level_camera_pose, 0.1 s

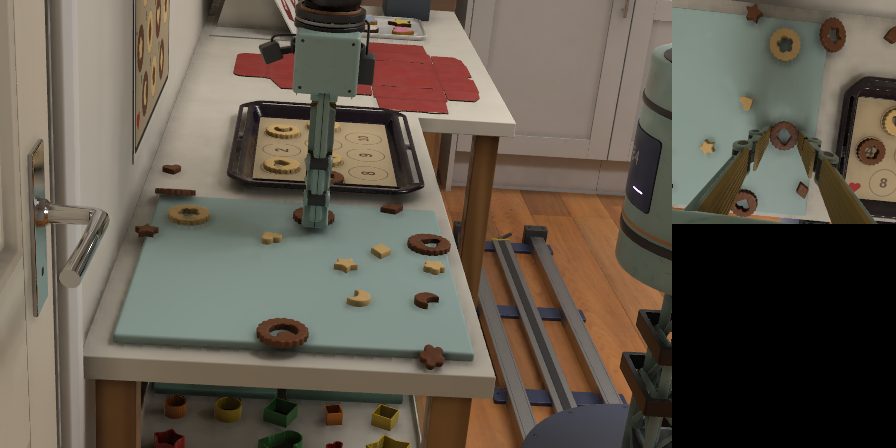R 14 558 1403, 0 100 0, 1 0 100, 55. Camera 1399, 3 39 92, 100 -7 0
R504639601500600500501500600055

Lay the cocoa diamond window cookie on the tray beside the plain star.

R504636603500600500501500600053
